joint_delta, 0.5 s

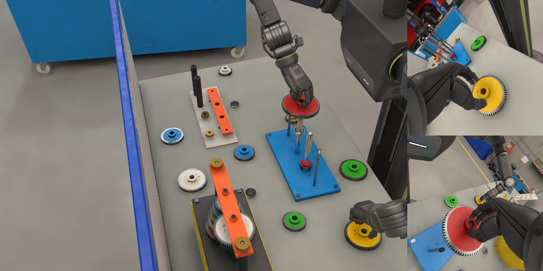R joints 112 24 -102 116 126 -46 -32, 335 67 215, -1 -1 -100, -35 93 -1, 19, tips 12 24 104, 22 57 106, 4 54 105, -9 35 47, -18 35 43. L joints 82 105 -104 111 123 -70 -98, 277 417 49, 0 0 -100, 1 100 0, 43, tips 12 -11 105, 20 -67 105, 5 -68 105, -8 -33 55, -18 -33 50. Torso joints 713. Base. Camera 756 980 1047, -10 -71 -70, -97 21 -8

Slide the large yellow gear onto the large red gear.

R491461506468490510511485t505529486i496481493m500487494r500500500l500500500 L500500500501500500500499t500500500i500500500m500501500r500500500l501500499 B500500500
